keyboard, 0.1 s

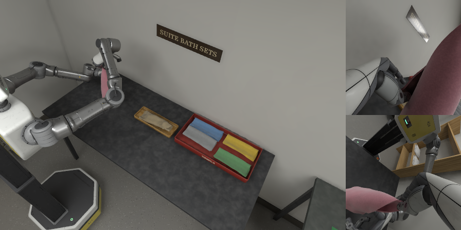R -431 1004 1239, -15 85 50, -84 15 -52, 0, tips 17 41 135, 19 54 135, 7 49 67, -11 47 60. L -372 1180 1279, 59 38 -71, -81 21 -55, 13, tips 15 -30 134, 17 -71 135, 7 -47 81, -11 -43 71. Base. Camera 1433, 4 77 64, 100 -6 0

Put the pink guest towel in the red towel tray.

L> x1
